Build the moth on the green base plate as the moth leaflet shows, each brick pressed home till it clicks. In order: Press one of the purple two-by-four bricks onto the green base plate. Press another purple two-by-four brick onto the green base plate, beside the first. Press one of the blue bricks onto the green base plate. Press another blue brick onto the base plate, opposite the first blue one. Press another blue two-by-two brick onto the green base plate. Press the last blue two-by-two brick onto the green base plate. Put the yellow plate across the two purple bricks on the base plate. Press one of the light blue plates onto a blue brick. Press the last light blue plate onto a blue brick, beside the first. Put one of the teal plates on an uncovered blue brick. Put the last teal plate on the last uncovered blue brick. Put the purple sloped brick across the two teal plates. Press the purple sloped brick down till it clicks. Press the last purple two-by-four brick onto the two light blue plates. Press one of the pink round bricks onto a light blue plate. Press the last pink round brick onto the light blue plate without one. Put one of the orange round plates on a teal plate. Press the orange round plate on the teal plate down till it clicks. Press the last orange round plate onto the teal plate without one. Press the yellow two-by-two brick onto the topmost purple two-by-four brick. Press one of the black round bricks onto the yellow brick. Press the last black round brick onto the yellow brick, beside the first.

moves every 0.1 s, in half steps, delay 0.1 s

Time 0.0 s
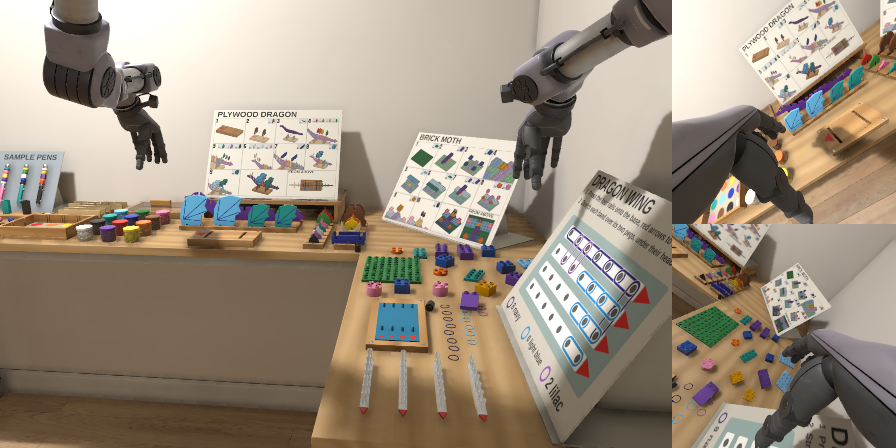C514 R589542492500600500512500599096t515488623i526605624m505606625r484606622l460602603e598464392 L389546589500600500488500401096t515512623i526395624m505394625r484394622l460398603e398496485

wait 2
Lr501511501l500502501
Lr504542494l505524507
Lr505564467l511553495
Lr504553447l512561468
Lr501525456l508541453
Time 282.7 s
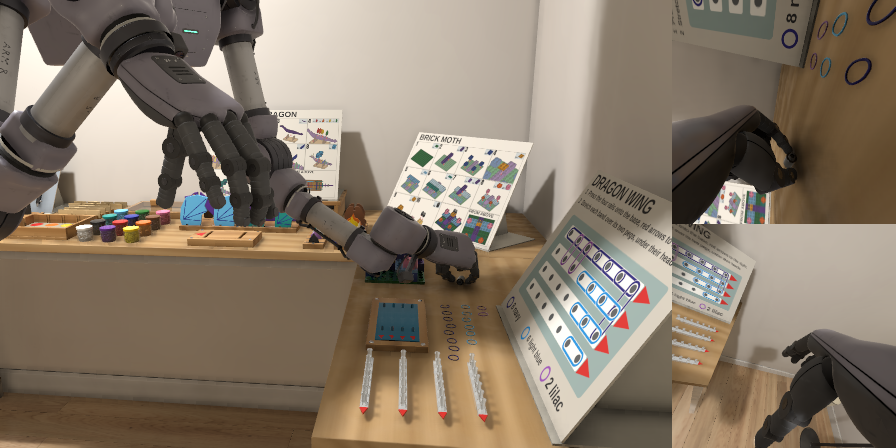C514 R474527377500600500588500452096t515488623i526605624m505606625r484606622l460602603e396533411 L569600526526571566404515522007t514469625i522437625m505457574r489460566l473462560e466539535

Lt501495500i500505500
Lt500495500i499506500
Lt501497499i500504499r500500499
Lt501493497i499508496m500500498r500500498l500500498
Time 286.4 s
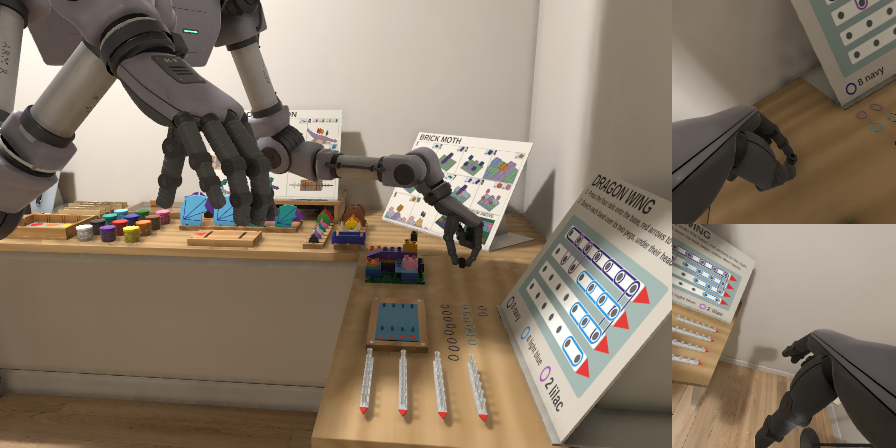C514 R474527377500600500588500452096t515488623i526605624m505606625r484606622l460602603e396533411 L571592532492598481401495516003t515466624i522440625m505456565r488458558l472460553e473536569

L505502511468500512500t501492498m500500499r500500499l500500499
L503504512468500512500t501491498i499509497m500500498
L502504510468500512500t502490497i499510496r500500498
L502504510469500514500t503489497i499512496l500499499
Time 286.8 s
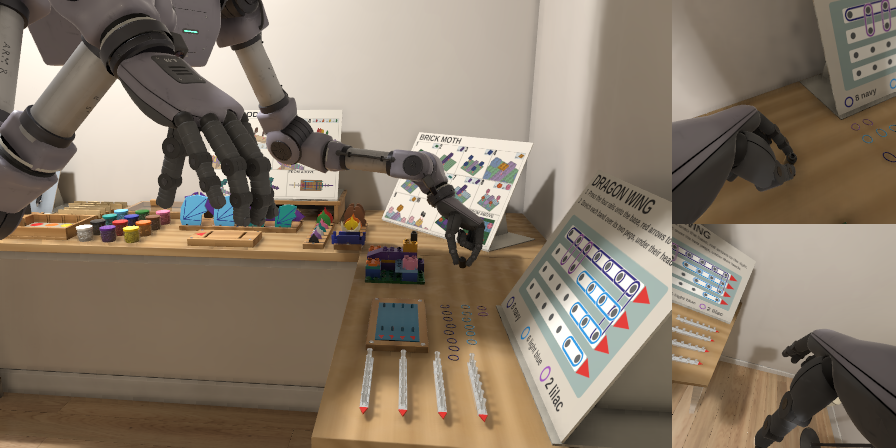C514 R474527377500600500588500452096t515488623i526605624m505606625r484606622l460602603e396533411 L571593533483589457402490518002t514465624i522440626m505456564r488458557l472460552e479531579

L504504509468500512500r500499499
L504504509468500512500i499511496m500499499
L502506510470500511500
L503516507480500509500
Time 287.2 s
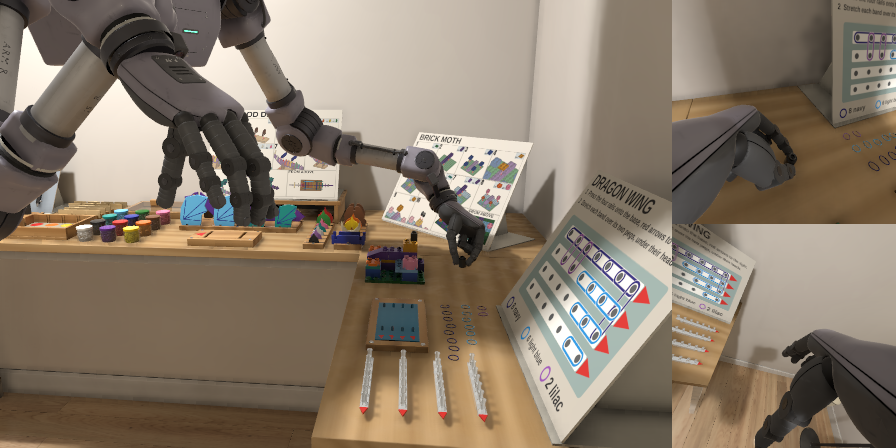C514 R474527377500600500588500452096t515488623i526605624m505606625r484606622l460602603e396533411 L571593534476577441403486521002t514465624i522440626m505455563r488457556l472460551e483528582

L501528502
L499530498
L499526498t503491497i499509497
L500516500t502494498i499506498
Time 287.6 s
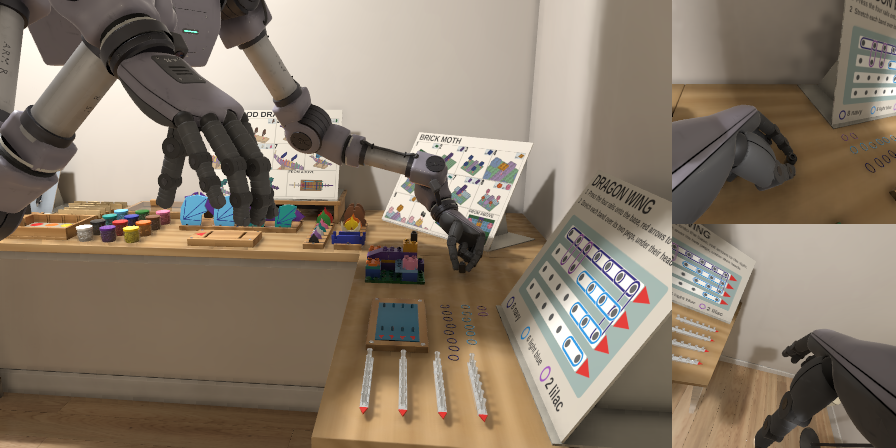C514 R474527377500600500588500452096t515488623i526605624m505606625r484606622l460602603e396533411 L572598535473570434404484522002t514465624i522441625m505455563r488457556l472459551e488527579

Lt502495499i499504499m500501502r500501501l500501501
L500500500m500501503r500501502
Ll500501502
Lm500500502r500501502
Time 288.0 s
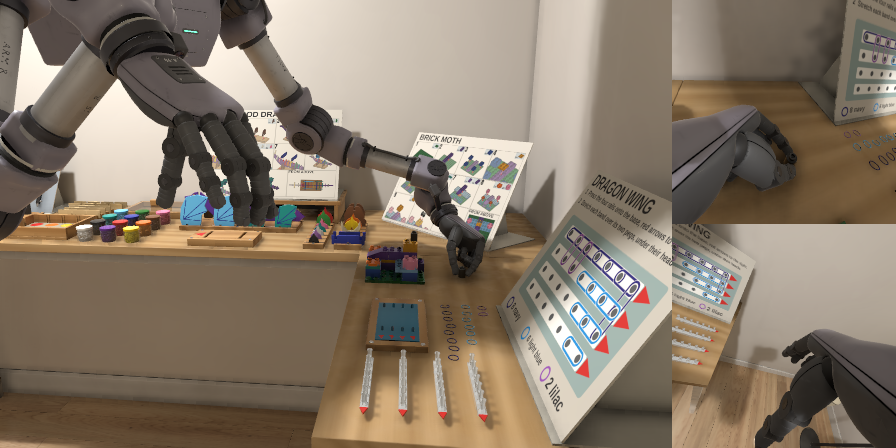C514 R474527377500600500588500452096t515488623i526605624m505606625r484606622l460602603e396533411 L572599535473571435404484522003t515465624i522440626m505456565r488458557l472460552e488527578

L500504500
L501510502
L500510500
L500506500
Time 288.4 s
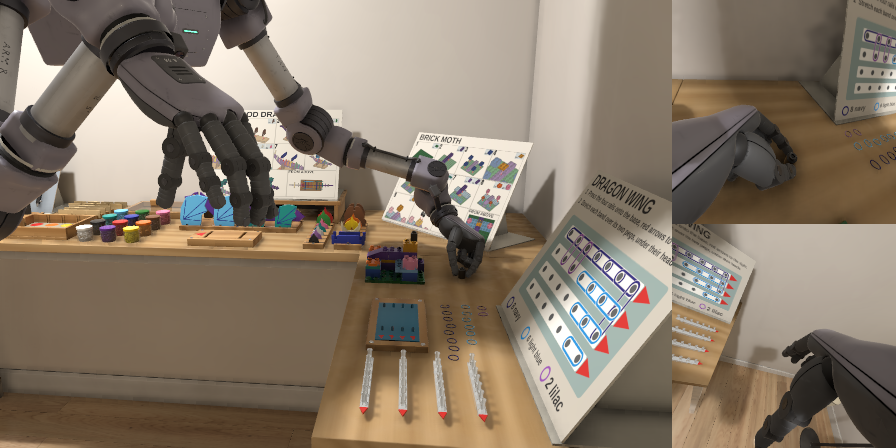C514 R474527377500600500588500452096t515488623i526605624m505606625r484606622l460602603e396533411 L572601535473571434404484522003t515465625i522440626m505455566r488459559l472461553e489527577

hold
hold
hold
Lt501498499i500503499
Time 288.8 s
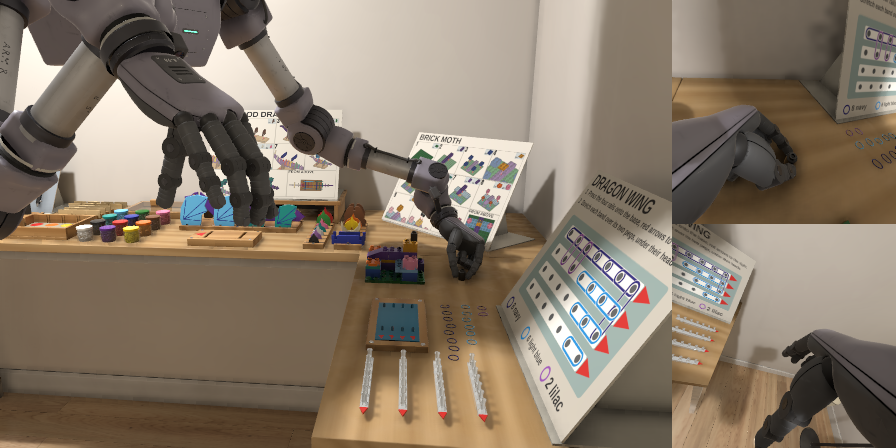C514 R474527377500600500588500452096t515488623i526605624m505606625r484606622l460602603e396533411 L572601535473571435404484522003t515465625i522440626m505455566r488459559l472461553e489527577

Lt501500500i500501500
Lt500501500i500499500
hold
Lt500501500i500499500
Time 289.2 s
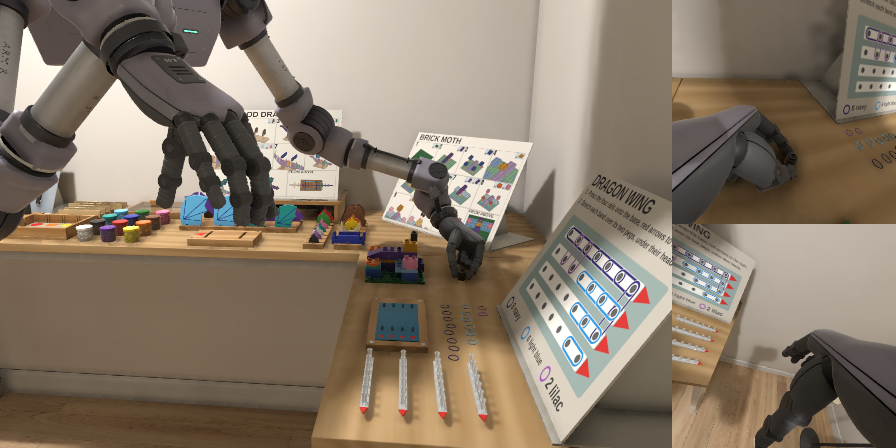C514 R474527377500600500588500452096t515488623i526605624m505606625r484606622l460602603e396533411 L572601535473571435404484522005t515467625i522438626m505455566r488459559l472461553e489527577

Lt500501500i500498500
Lt500505500i500495500
Lt500507500i501494500m500501504r500501503l500501503
Li500496500m500501505r500501505l500501504
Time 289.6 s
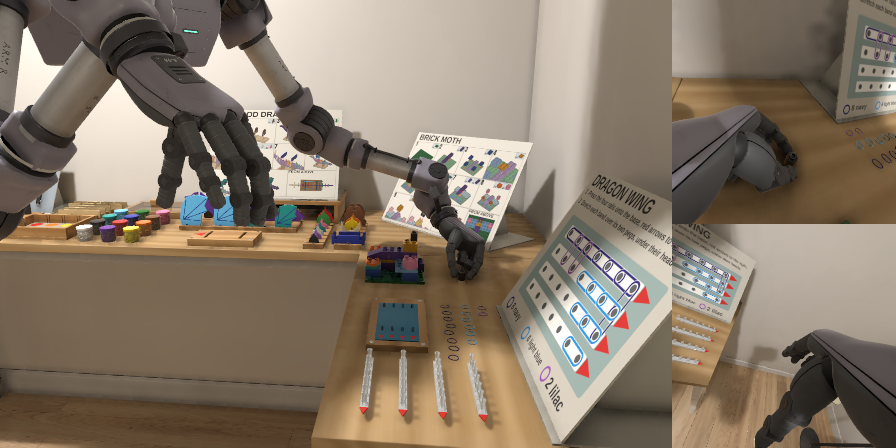C514 R474527377500600500588500452096t515488623i526605624m505606625r484606622l460602603e396533411 L572601535473571435404484522011t515471625i522434626m505456567r488459559l473461554e489527577

Lm500500506r500501505l500501504
Lm500500504r500500504l500501503
Lm500500503l500501502
Lr500500502
Ll500500501
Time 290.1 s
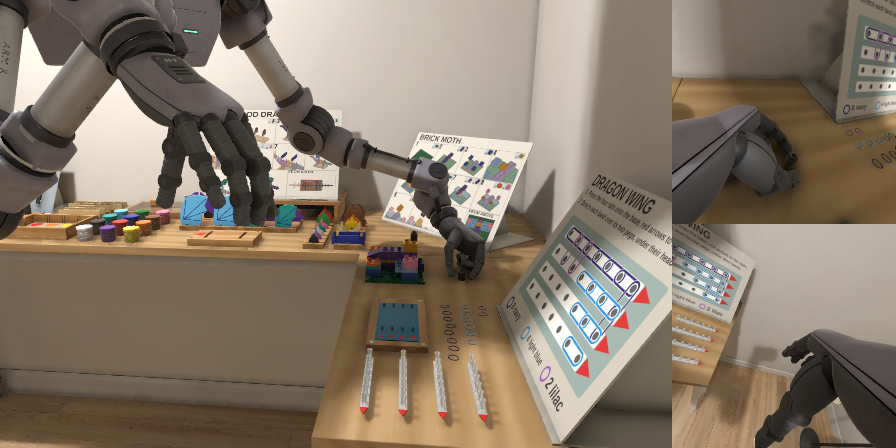C514 R474527377500600500588500452096t515488623i526605624m505606625r484606622l460602603e396533411 L572601535473571435404484522015t515474625i522433626m505456574r489460565l473463559e489527577

hold
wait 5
L504482509
L507466516502500499500
L505466515510502493500
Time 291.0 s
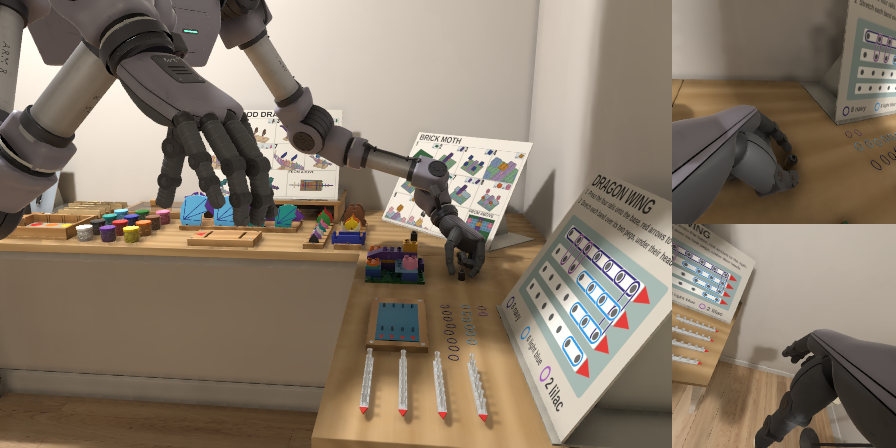C514 R474527377500600500588500452096t515488623i526605624m505606625r484606622l460602603e396533411 L572598537473571435404484522015t515474625i522433626m505456574r489460566l473462559e488526580

L502476504518506487500
L498484496525510482500
L499486494529512482500
L498486495531510482500
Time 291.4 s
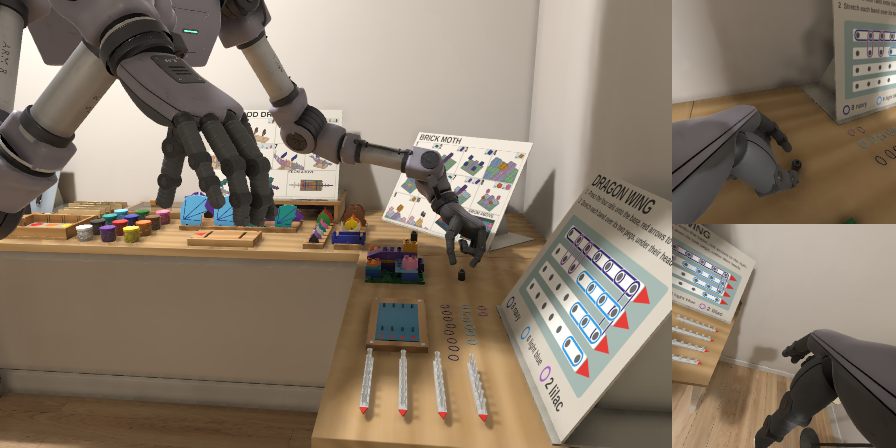C514 R474527377500600500588500452096t515488623i526605624m505606625r484606622l460602603e396533411 L573594537477581446404490525015t515474625i522433626m505456574r489460566l473462559e485527582

L497488493533510481500
L497488493533510481500
L496488491532510483500
L496490491533510485500
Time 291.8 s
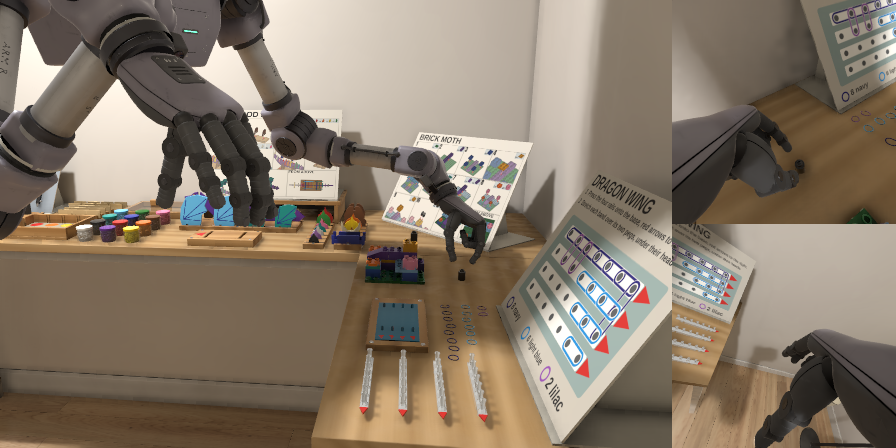C514 R474527377500600500588500452096t515488623i526605624m505606625r484606622l460602603e396533411 L572592537487595471405496531015t515474625i522433626m505456574r489460566l473462559e478531579

L498490490535510484500
L498490490533508485500
L499490492529506487500
L498494495524506489500
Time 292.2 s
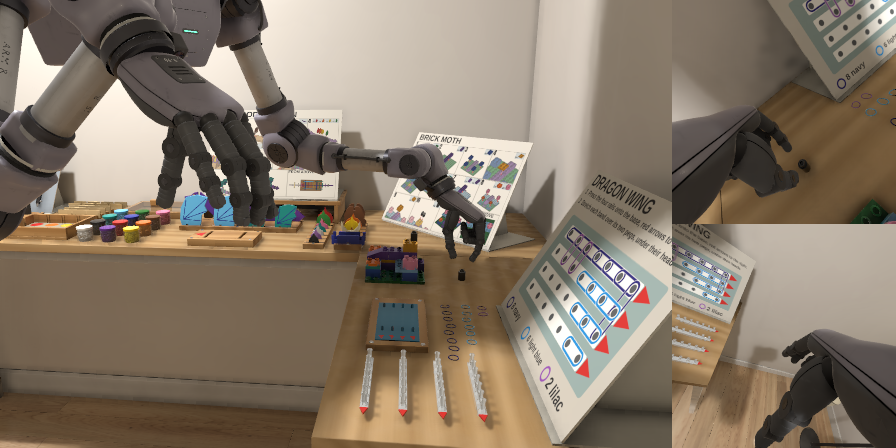C514 R474527377500600500588500452096t515488623i526605624m505606625r484606622l460602603e396533411 L572590536496600494407499536015t515474625i522433626m505456574r489460566l473462559e474535572

L498496495516504493500
L499498498509502496500
L500498500
hold
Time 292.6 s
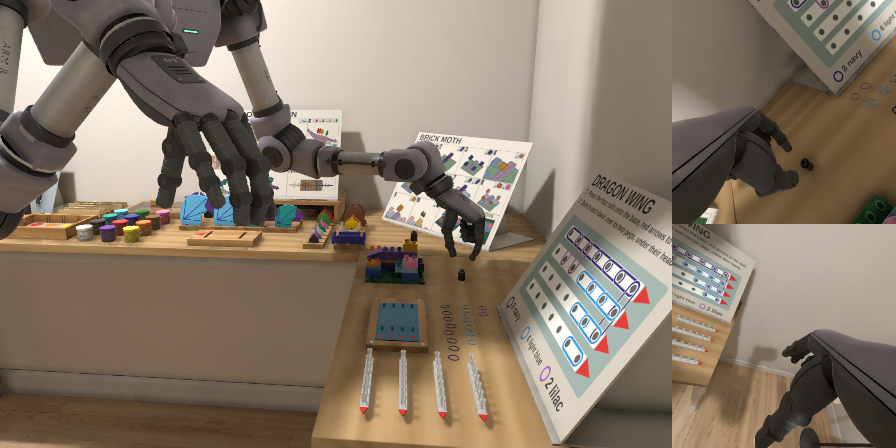C514 R474527377500600500588500452096t515488623i526605624m505606625r484606622l460602603e396533411 L572589536500600502407499537015t515474625i522433626m505456574r489460566l473462559e473536569

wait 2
Lt500504501i500495501m500500505
Lt500515502i502482502m500495523
Lt500528501i503473501m500472544
Lt500533497i503468497m500448544
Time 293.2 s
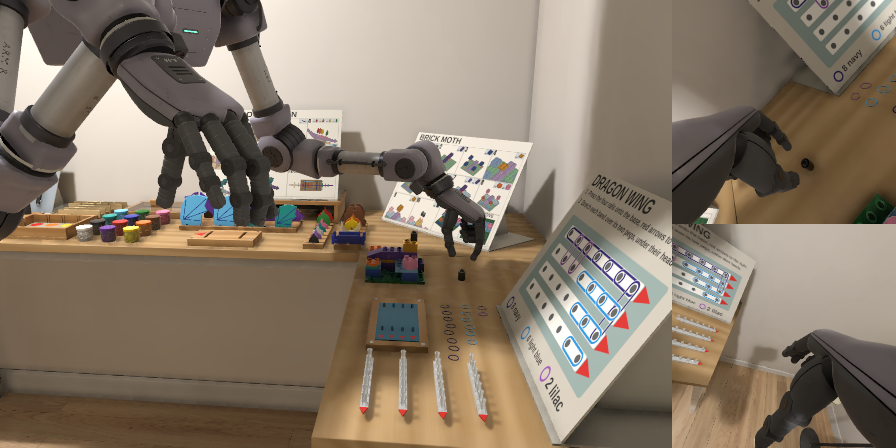C514 R474527377500600500588500452096t515488623i526605624m505606625r484606622l460602603e396533411 L572589536500600502407499537029t515482626i523422628m505456588r489460566l473462559e473536569

Lt500525496m500447528
Lm500461509
Lm500481501
hold
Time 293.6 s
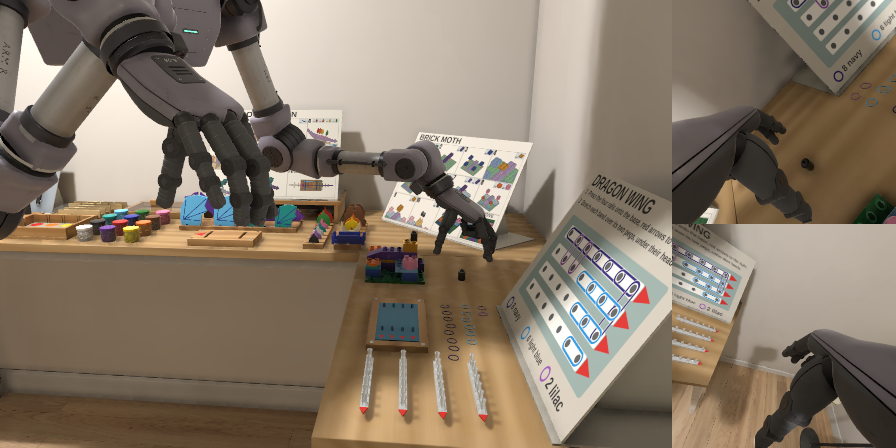C514 R474527377500600500588500452096t515488623i526605624m505606625r484606622l460602603e396533411 L572589536500600502407499537096t515512623i526395624m505398626r489460566l473462559e473536569

Lt500494501i500505501m500501499
L499500498t501490501i499508501m500507499
L499500498500502500500t500488501i499511501m500510500
L498498496t500489500i499510500m500511500
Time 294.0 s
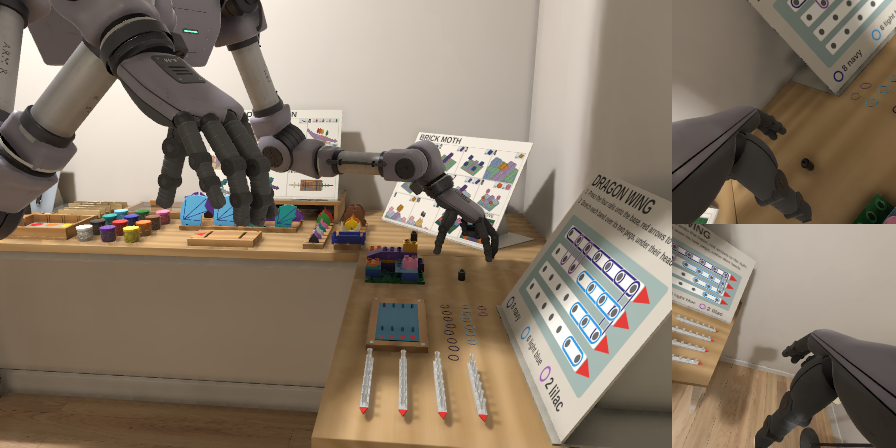C514 R474527377500600500588500452096t515488623i526605624m505606625r484606622l460602603e396533411 L572589536500600502407499537090t515505624i525401625m505399625r489460566l473462559e473536569

L498496496500502500500t500489500i499510500m500511500
L497496497500504500500t500489500i499511500m500511500
L496496495t500489500i499511500m500511500
L498494495500504500500t500488500i499511500m500511500
